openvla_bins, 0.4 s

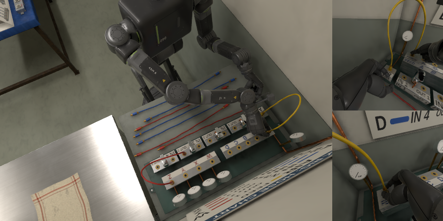R 478 97 946, 73 35 59, -16 92 -35, 2, tips 19 37 124, 15 62 126, 7 45 63, -10 44 55, -22 42 51. L 439 -63 1043, -15 89 43, -96 -24 16, 12, tips 16 -28 124, 15 -67 125, 6 -44 74, -10 -40 66, -22 -39 60. Base. Camera 1076, -7 -37 -93

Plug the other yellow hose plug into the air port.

115 122 117 128 128 128 21 127 122 129 128 133 128 128 128 129 128 128 129 128 128 128 128 128 128 128 128 128 33 128 128 128 128 128 128 128 128 128 128 128 128 128 128 128 128 128 128
